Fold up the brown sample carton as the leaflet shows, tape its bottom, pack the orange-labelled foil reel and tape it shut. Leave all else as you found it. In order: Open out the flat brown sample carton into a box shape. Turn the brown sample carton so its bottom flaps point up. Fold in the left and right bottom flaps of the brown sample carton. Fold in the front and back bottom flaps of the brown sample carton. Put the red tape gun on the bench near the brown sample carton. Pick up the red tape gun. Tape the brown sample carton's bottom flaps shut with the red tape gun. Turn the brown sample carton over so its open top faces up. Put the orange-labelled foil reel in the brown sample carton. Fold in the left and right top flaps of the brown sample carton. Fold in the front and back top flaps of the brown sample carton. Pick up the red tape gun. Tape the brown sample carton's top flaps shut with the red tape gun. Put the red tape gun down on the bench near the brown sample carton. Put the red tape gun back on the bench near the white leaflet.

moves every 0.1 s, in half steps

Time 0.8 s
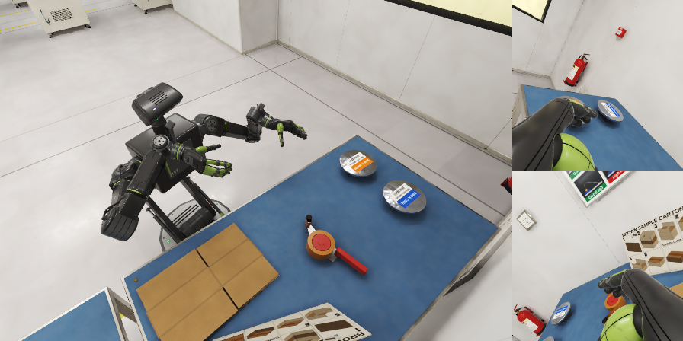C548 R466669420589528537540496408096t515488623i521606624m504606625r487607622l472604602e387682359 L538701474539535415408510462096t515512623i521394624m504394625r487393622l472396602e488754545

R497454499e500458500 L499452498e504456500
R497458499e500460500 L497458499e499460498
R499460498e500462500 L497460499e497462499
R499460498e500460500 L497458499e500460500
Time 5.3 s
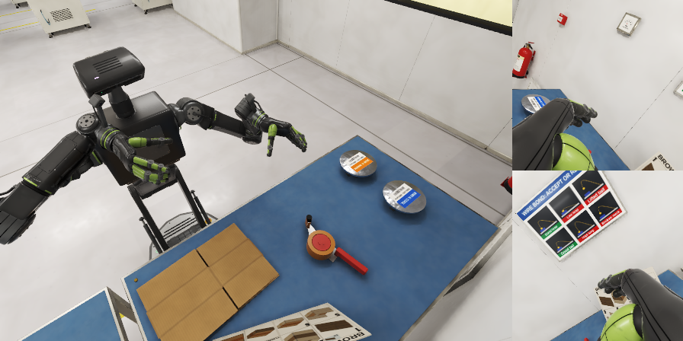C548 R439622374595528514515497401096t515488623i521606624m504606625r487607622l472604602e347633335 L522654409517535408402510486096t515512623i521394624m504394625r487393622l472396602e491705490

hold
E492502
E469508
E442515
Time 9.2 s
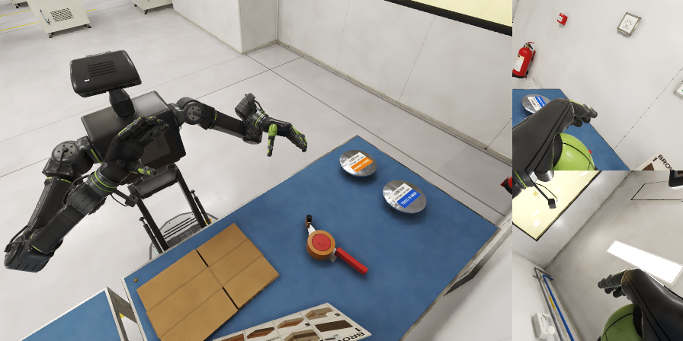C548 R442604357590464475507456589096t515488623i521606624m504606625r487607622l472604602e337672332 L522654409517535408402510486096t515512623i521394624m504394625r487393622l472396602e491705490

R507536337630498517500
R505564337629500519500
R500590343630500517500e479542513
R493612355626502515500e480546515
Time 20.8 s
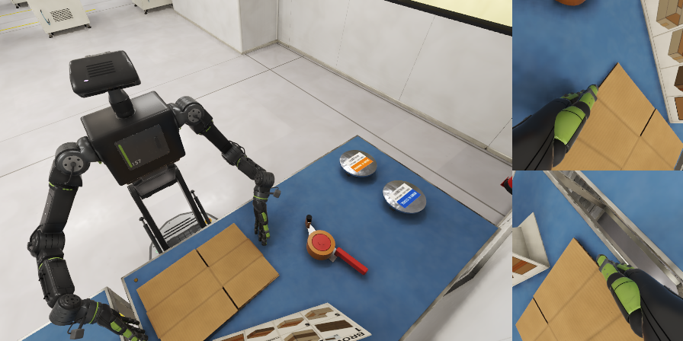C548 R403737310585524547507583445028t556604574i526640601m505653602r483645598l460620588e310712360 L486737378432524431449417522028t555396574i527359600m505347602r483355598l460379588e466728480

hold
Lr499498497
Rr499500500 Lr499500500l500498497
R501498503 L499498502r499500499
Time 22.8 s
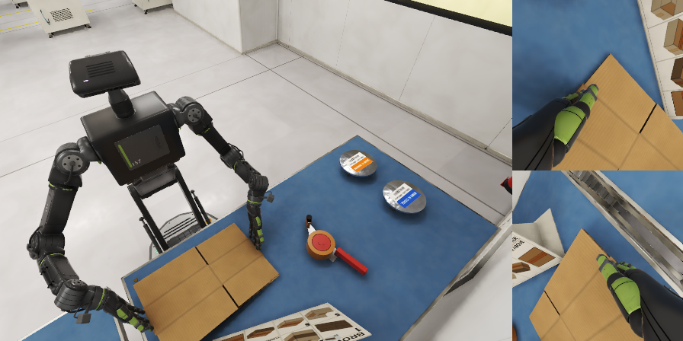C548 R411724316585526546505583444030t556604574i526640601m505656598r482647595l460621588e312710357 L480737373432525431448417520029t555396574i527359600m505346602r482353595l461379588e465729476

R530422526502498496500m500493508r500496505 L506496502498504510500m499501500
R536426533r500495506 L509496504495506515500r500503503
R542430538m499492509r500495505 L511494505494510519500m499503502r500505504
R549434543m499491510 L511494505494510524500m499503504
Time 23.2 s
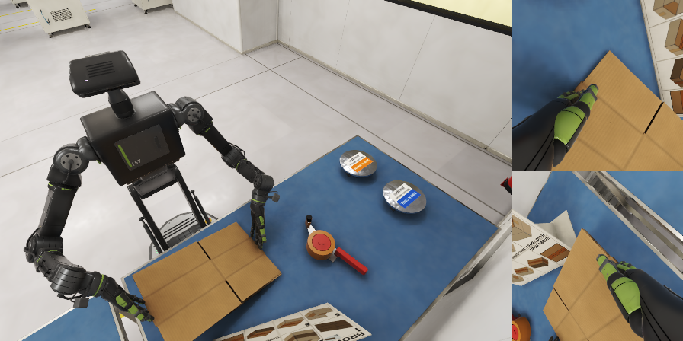C548 R416708320585527545504582443030t556604574i526641601m505657598r483648594l460621588e316706352 L483735374429521433454414522031t555396574i527359600m505343596r483353595l461379588e467728475

R556438548r500493508 L512496503495510526500m499507508r499505504
R561444555r499491510 L512496503494512530500m499508510r499506507
R568456560m497489512r499489513 L510498502493514532500r498507509
R575466567m496486516r497487515 L509500499491514535500m498511513r498508510
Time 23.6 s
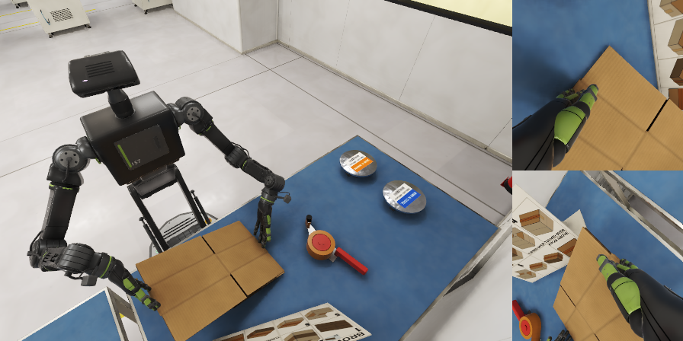C548 R425696327585531542501580440032t556604574i526641601m507661592r485652587l460621588e325703346 L488733376424511437467409524032t555396574i527359600m506340593r483351592l461379588e472725473

R583476575m495484519r497485518 L505500498490514537500m497512515r498510512
R581484565m496486515r497488513 L507502499488514538500m496512514
R566488555m498492507r498493506 L516496503490510533500m497508509r500498499
R561500555m497497502r499495504 L514496502492508529500m498507508r501495495
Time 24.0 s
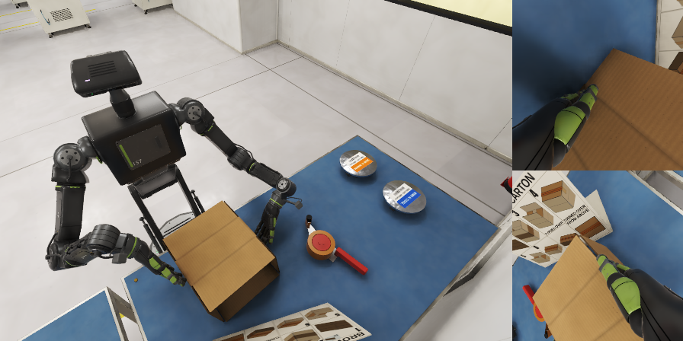C548 R440691339585527546505582443024t556604574i526641601m505644611r482637605l460621588e340704345 L492733377419494442486405529028t555396574i527359600m503347603r482361603l461379587e474723467

R561506555r501506494 L514496502493508527500m500506506l499498497
R560510552503500497500m499500499r501510491 L516496503495506526500m501505505
R558518551m500501499r501508492 L516498503496506524500m502503502
R557524551m500502498r500504496 L514500502495504522500m502503503
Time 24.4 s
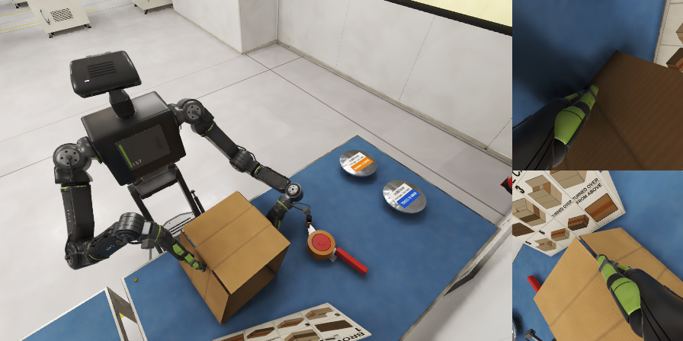C548 R454693350585525547506583445023t556604574i526641601m502643611r482643600l460621588e352707349 L496733377419477446506405531027t555396574i527359600m502351607r483355598l460379588e478720461

R554530547m501502499 L510500502495502517500m502502502
R551534544m501502499r500501499 L506498502497502512500m502501501
R543534541m501503498 L500496500m502501501
R534532532m501503497 Lm502500500
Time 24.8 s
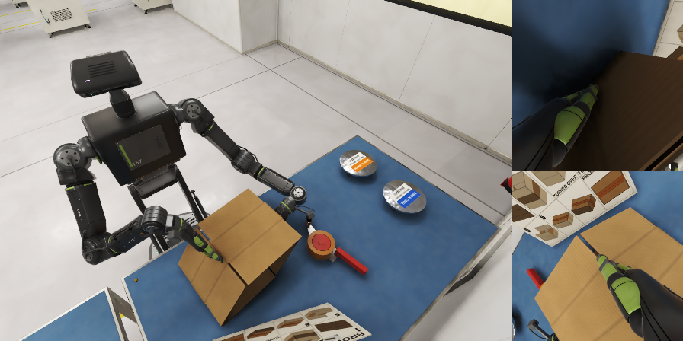C548 R467701361585525547506583445026t556604574i526641601m504648607r482645598l460621588e360711354 L498733377421466448518407533027t555396574i527358599m504350606r483355598l460379588e479718458

R516518518m501504496 Lm501499499
R498500504m500504496l500502497 Lt502500500i500499498m501499499
R475480483m499504496 Lt502501501i500499498m501499499
R454462465e468482473 Lt501500501i500499498
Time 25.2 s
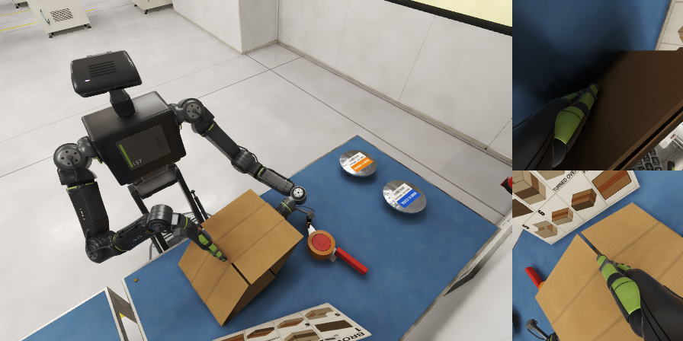C548 R468702362585525546506583444029t556604574i526641600m505654601r483645597l460621588e361711355 L498733377421467448518407533029t557396574i526357598m505348604r483355598l460379588e479718458

R443456456m499501498e459480469 L491494500501500494500t499500500i500499497m500499498
R439460454e457482473 L485494500502498486500i500499497m499499499
R438468456 L482496501502496481500t499500500i500499499m499499499
R437472453m500501498 L480494500502496481500t499499500i500499499
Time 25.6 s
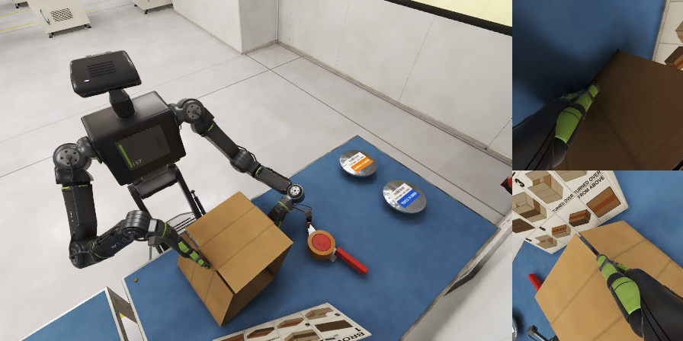C548 R455694352585524547506583445028t556604574i526641600m504653603r482645597l461621588e351707349 L496733377419474447509406533029t557397574i526358599m505347602r483355598l460379587e477720461

R436480453m500501498 L480494502502494479500t498499500
R433490454500498496500 L481490505501492477500i500499498
R432512466496490483500 L482478516499490471500t500501500
R430530481490484472500 L484464528495488467500t501500500
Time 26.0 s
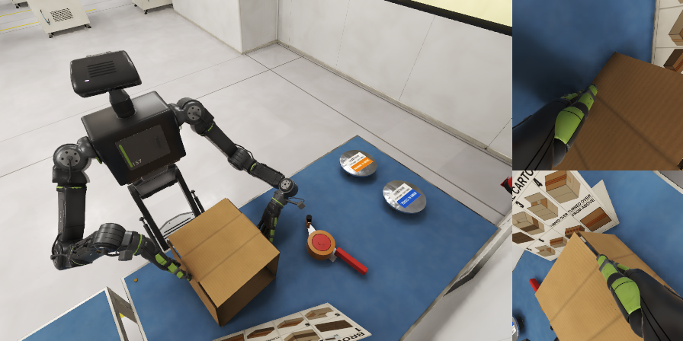C548 R441693342585520549513582444027t556604574i526641600m504651605r482645597l461621588e337708348 L492731378419489442489406532028t555396574i526358599m505347602r483355598l460379587e474724469

R431542492486482466500 L485458535488488467500i500500499
R440546498483482464500 L483460534482490466500i500500499
R455546502480486470500 L482468531477492468500
R467546505479492473500 L481476529472494468500i500499499
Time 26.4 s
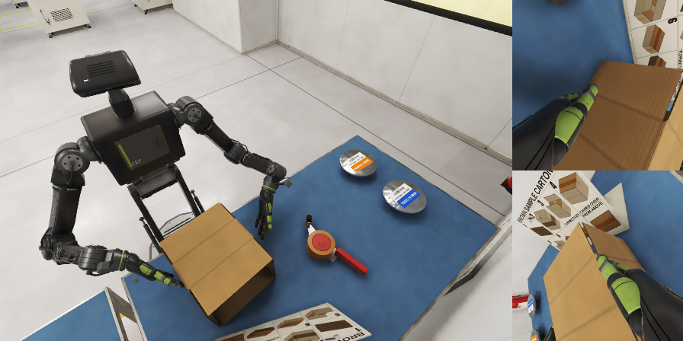C548 R428702342581506558539568438027t556604574i526641600m504651605r482645597l461621588e317716361 L488723385423502436463417541027t556396574i526361603m504347602r483355598l460379587e468727482

R476542509477496477500 L480484526467496470500i501495494
R482540512476496479500 L479490524466498472500
R486538512477498482500m500500499 L479494519466498472500i501496495
R490540513477498482500 L479496517466500472500
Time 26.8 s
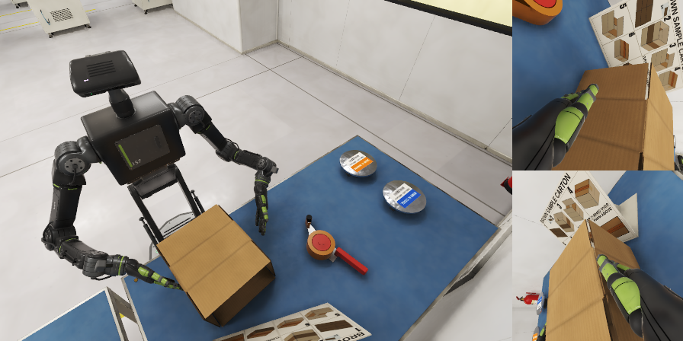C548 R424711343581503559550549429027t556604574i526641600m504650606r482645597l461621588e310721372 L484721389425503434446440558028t556396574i526359600m504347602r483355598l460378587e456731489

R493540512477498482500m500500499 L480498515465500474500
R493538512479500482500m500505494 L483502514465500474500
R493534510480500485500m500506493 L486504512471500477500
R495526507485500489500m500505494 L492502508477500482500
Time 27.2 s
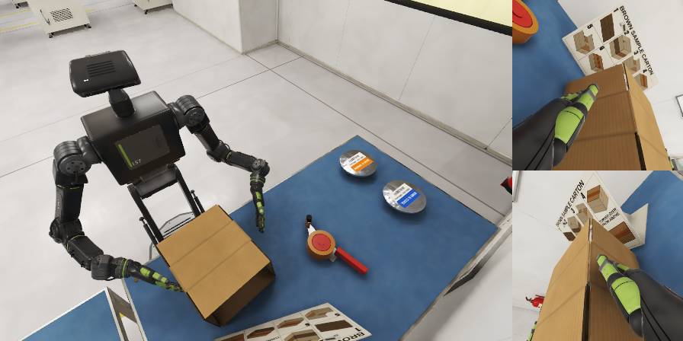C548 R422720346581502559556530423027t556604574i526641600m504651605r482645597l461621588e310726382 L480721392425502433437467570028t556396574i527359600m504347602r483355598l460378587e445734491

R497514503492500494500 L496500505
Rm500500499 L499500502496500498500
Rm500500499
Rm500500499
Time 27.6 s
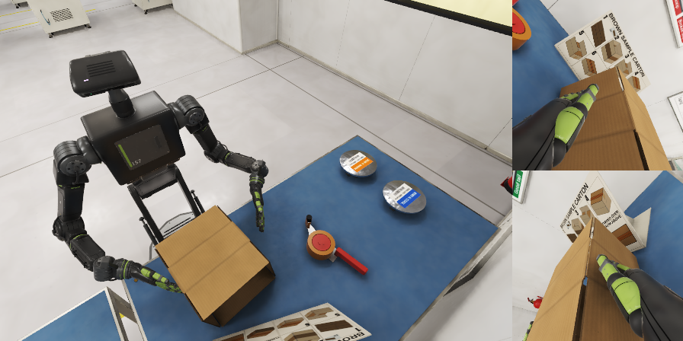C548 R422722346581502559556526421027t556604574i526641600m504650606r482645597l461621588e310727384 L480722393425501433435474572028t556396574i527359600m504347602r483355598l460378587e443734491

Rm500504495
Rm500505493
hold
Rm500503496 L493498497
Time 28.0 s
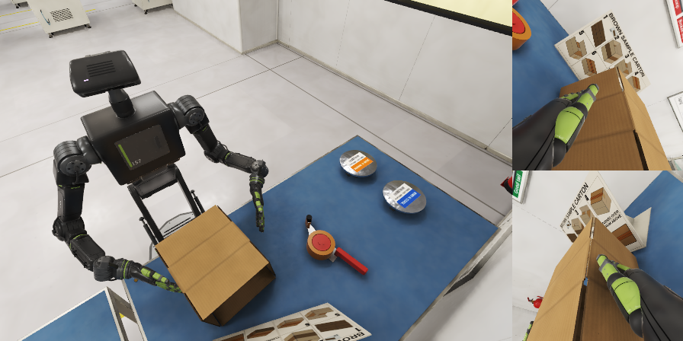C548 R422721346581502559556526422027t556604574i526641600m504651605r482645597l461621588e310727384 L480722393425501433436474572028t556396574i527359600m504347602r483355598l460378587e443734491

R502500501m500500499 L482500490500498500500
R502502501501498498500 L470502483e486502507
R499502502501496498500m500503496 L461502479500498500500e486500513
R503502503500496500500m500504494 L459502478500496500500e484500511
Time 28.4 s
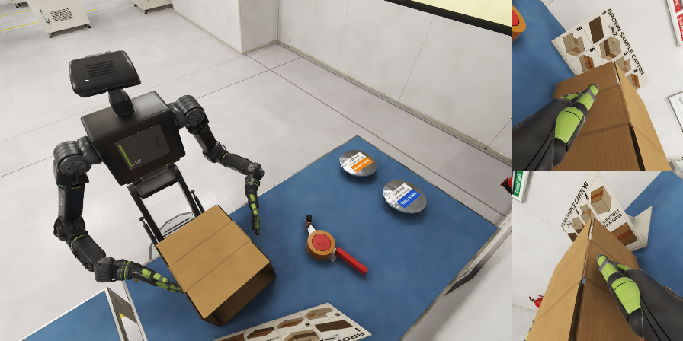C548 R422722346580501559557526422026t556604574i526641600m505649607r482645597l461621588e311727384 L475722390426501433435474571028t556396574i527359600m504347602r483355598l460378587e440734492

R508502508m500505493 L466502479e494498513
R512502512m500504494 L473500482e504496511
R515500515m499504494 L479498484
R517494516m499503494 L484494487
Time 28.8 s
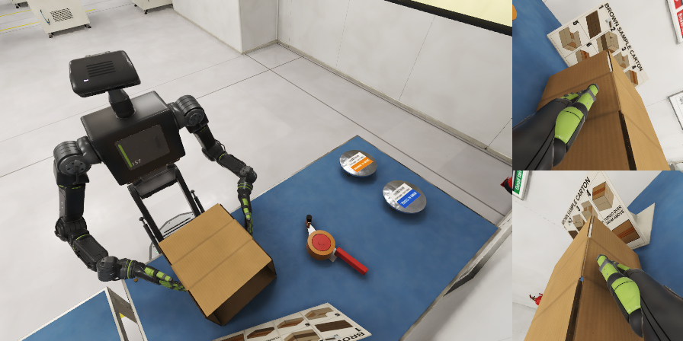C548 R424723347580502560558526422028t556604574i526642599m505653603r482645597l461621587e312728384 L468723385427501431433474570029t556396574i527359600m504346601r483355597l460378587e439734493

R514484513m499503494 L487486490
R509468508507498505500i501501498m500498500 L490468489505502504500
R508446501517498512500m500500497 L496444485513504514500i500498497m500504505
R511428494525496517500 L500428480521508522500r500502503
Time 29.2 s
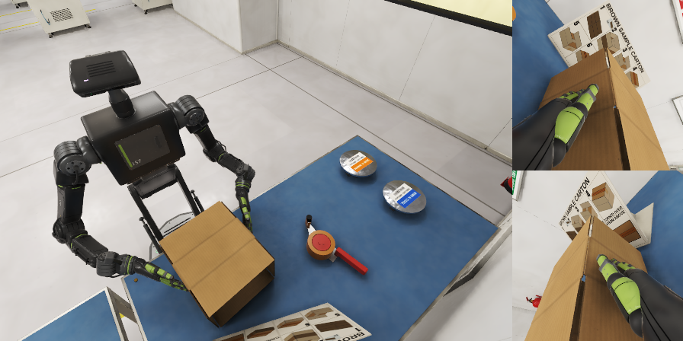C548 R426716347581502558555533423031t556604574i526644596m504656598r482645597l461621587e312726380 L467716382429502430433467567030t556396574i526358599m504344598r482354596l460378587e443734492

R514422488529496523500i501500499m500498500 L504422476528510525500i501498497m501505506r500503503
R513422484532498527500i501499499m500499501 L506422470531508529500i501499497
R514428482535500526500i501497502m500498502 L510428467531508529500i501499497m502506507r500501502
R515434480535500524500i501499499m500498503 L510436467531508529500i501499496m502507508r501502502e588468418
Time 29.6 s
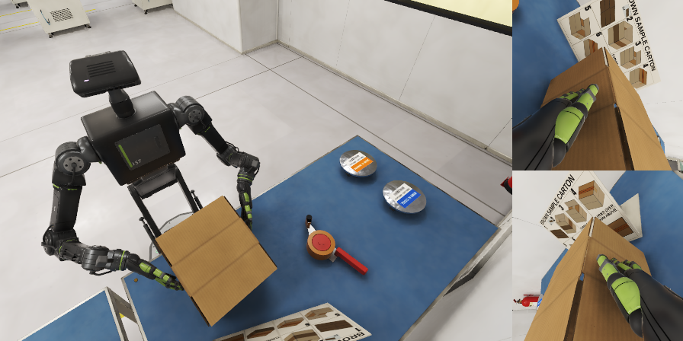C548 R428701343582504558544559433032t556604574i526645596m504656596r482646596l461621587e316718364 L470701377427504432444440557030t556396574i527357598m504344599r482355597l460378587e462730480

R515440480535498524500i501497502m500498504r500498502 L510440467531508529500l500498497e579460414
R516448479535498524500i502500498m500498504 L510448467531508529500m501508509
R518456479535498524500i501498500m500497505l499502497 L511456465531508529500i500500499m501508509r500502502
R518466477538498523500i502502495m500497505r500498503 L510466463531508529500i499501503m501509509r500502503
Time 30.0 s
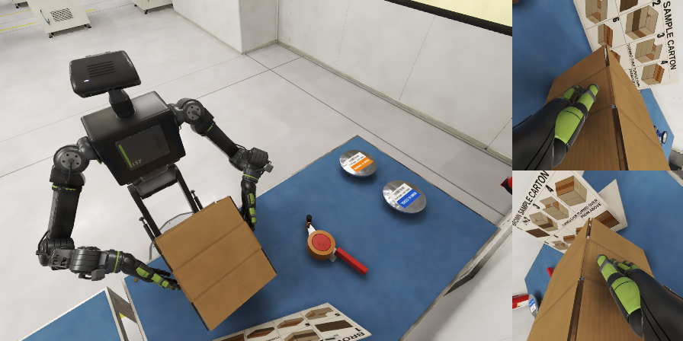C548 R431692337582506557531579447031t556604574i527644597m504656597r482646596l461622587e325708350 L474692371425506434457420542031t556396574i527356594m504344599r483356598l460378587e478720463

R517472475538500523500m500496506 L510474463531508529500m501509510
R517482475536500522500i501501495m500494507r500497504 L510482463530508531500i499502503m501509510r500502502
R519490476536500522500i500501498 L509490460530506531500i500499500m501509509r500501501e533448449
R519500476539500521500i499499504m500493509 L509498460531506529500i500499499e533446458
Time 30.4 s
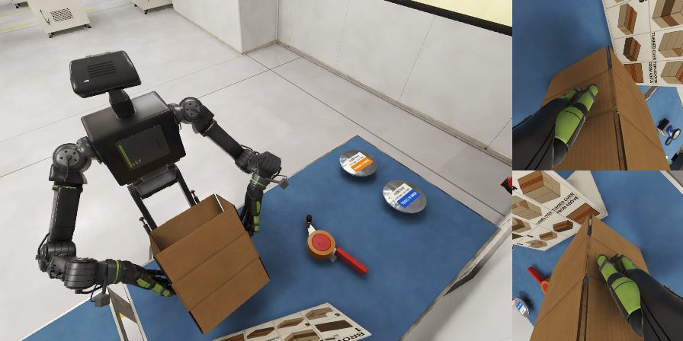C548 R434688329581508558510596473033t556604574i528645591m504658596r482647596l460621587e336699342 L478688362421507439478404517029t556396574i526357598m505346601r483356598l460379587e486709451

R519508476540500519500i499498506m500492510 L508508462531506529500m500509510e526448461
R519516476538502518500r501496504 L506516461530504531500m500509510e517452460
R519526476537502520500i499498503r501496504 L507524459530504531500r500501501e512454457
R518534477538502518500i499497504m500492509r501496504 L506532461529504528500
